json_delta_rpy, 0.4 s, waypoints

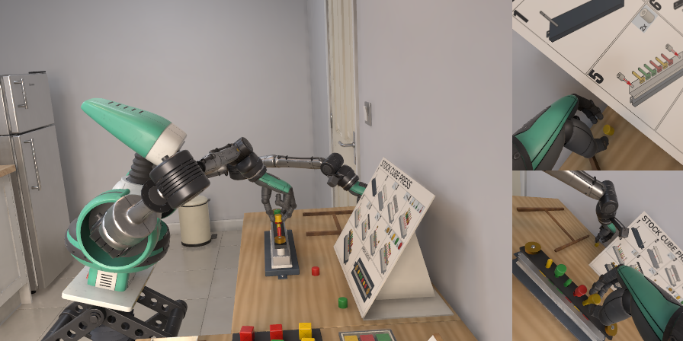R 484 -27 128, -1 0 -100, 98 21 -1, 13, tips 14 30 125, 25 57 126, 6 59 125, -10 43 56, -22 42 51. L 774 80 51, 13 1 -99, -93 34 -12, 31, tips 15 -24 125, 24 -70 126, 6 -70 125, -10 -41 66, -22 -39 60. Base. Camera 468 -1352 544, -3 98 -21, 100 1 -7

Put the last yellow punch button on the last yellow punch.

{"right": {"position": {"x": -0.7, "y": -0.2, "z": -1.1}, "rotation": {"roll": 0.0, "pitch": -0.4, "yaw": 0.0}, "grip": 0.00, "thumb": {"thumb_x": 2.8, "thumb_y": 13.8, "thumb_z": -3.8}, "index": {"index_x": -2.3, "index_y": -8.9, "index_z": -3.0}, "middle": {"middle_x": -0.3, "middle_y": -3.9, "middle_z": -1.6}, "ring": {"ring_x": -0.4, "ring_y": -0.4, "ring_z": -0.1}, "little": {"little_x": 0.6, "little_y": -0.8, "little_z": 0.6}}, "left": {"position": {"x": 7.2, "y": -1.4, "z": -4.2}, "rotation": {"roll": -0.1, "pitch": -0.6, "yaw": 0.0}, "thumb": {"thumb_x": -0.5, "thumb_y": -0.3, "thumb_z": 0.0}, "index": {"index_x": 0.0, "index_y": 0.8, "index_z": 0.0}, "middle": {"middle_x": 0.0, "middle_y": 0.4, "middle_z": 0.0}, "ring": {"ring_x": -0.1, "ring_y": 0.0, "ring_z": -0.8}, "little": {"little_x": 0.1, "little_y": 0.0, "little_z": 0.1}}}
